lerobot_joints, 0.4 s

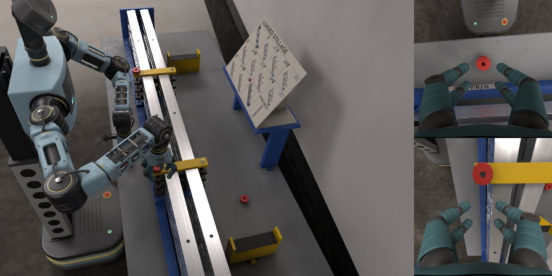R joints 100 84 -92 118 94 -96 33, 396 -361 305, 1 0 -100, 100 1 1, 41, tips 18 -28 131, 19 29 131, -19 29 131, -19 -28 131. L joints 55 5 -93 100 55 -91 2, 292 -71 91, 0 1 -100, 7 100 1, 45, tips 19 30 131, 19 -31 131, -19 -31 131, -19 31 131. Torso joints 735. Base. Camera 306 -1061 1265, 23 64 -74, 96 -25 8
{"right_j1.pos": 99.7, "right_j2.pos": 84.0, "right_j3.pos": -92.2, "right_j4.pos": 118.0, "right_j5.pos": 94.1, "right_j6.pos": -95.7, "right_j7.pos": 33.4, "right_grip.pos": 37, "right_thumb_x.pos": 18.2, "right_thumb_y.pos": -28.5, "right_thumb_z.pos": 130.6, "right_index_x.pos": 18.6, "right_index_y.pos": 28.5, "right_index_z.pos": 130.7, "right_middle_x.pos": -18.6, "right_middle_y.pos": 28.5, "right_middle_z.pos": 131.4, "right_ring_x.pos": -18.6, "right_ring_y.pos": -28.2, "right_ring_z.pos": 131.4, "left_j1.pos": 55.4, "left_j2.pos": 5.5, "left_j3.pos": -92.8, "left_j4.pos": 100.1, "left_j5.pos": 55.2, "left_j6.pos": -90.6, "left_j7.pos": 1.5, "left_grip.pos": 41, "left_thumb_x.pos": 19.2, "left_thumb_y.pos": 30.5, "left_thumb_z.pos": 131.2, "left_index_x.pos": 18.6, "left_index_y.pos": -31.0, "left_index_z.pos": 131.1, "left_middle_x.pos": -18.6, "left_middle_y.pos": -31.4, "left_middle_z.pos": 131.0, "left_ring_x.pos": -18.6, "left_ring_y.pos": 30.7, "left_ring_z.pos": 130.8, "t1.pos": 735.1, "forward.pos": 0.0, "left.pos": 0.0, "turn_left.pos": 0.0}

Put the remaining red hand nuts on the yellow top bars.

{"right_j1.pos": 99.7, "right_j2.pos": 83.7, "right_j3.pos": -92.2, "right_j4.pos": 117.8, "right_j5.pos": 94.1, "right_j6.pos": -96.0, "right_j7.pos": 33.4, "right_grip.pos": 36, "right_thumb_x.pos": 18.2, "right_thumb_y.pos": -28.4, "right_thumb_z.pos": 130.6, "right_index_x.pos": 18.6, "right_index_y.pos": 29.0, "right_index_z.pos": 130.6, "right_middle_x.pos": -18.6, "right_middle_y.pos": 28.4, "right_middle_z.pos": 131.4, "right_ring_x.pos": -18.6, "right_ring_y.pos": -28.1, "right_ring_z.pos": 131.5, "left_j1.pos": 53.3, "left_j2.pos": 5.9, "left_j3.pos": -93.7, "left_j4.pos": 98.6, "left_j5.pos": 52.5, "left_j6.pos": -88.7, "left_j7.pos": 5.0, "left_grip.pos": 41, "left_thumb_x.pos": 19.1, "left_thumb_y.pos": 30.6, "left_thumb_z.pos": 131.2, "left_index_x.pos": 18.6, "left_index_y.pos": -30.9, "left_index_z.pos": 131.1, "left_middle_x.pos": -18.6, "left_middle_y.pos": -31.5, "left_middle_z.pos": 131.0, "left_ring_x.pos": -18.6, "left_ring_y.pos": 30.8, "left_ring_z.pos": 130.8, "t1.pos": 735.1, "forward.pos": 0.0, "left.pos": 0.0, "turn_left.pos": 0.0}
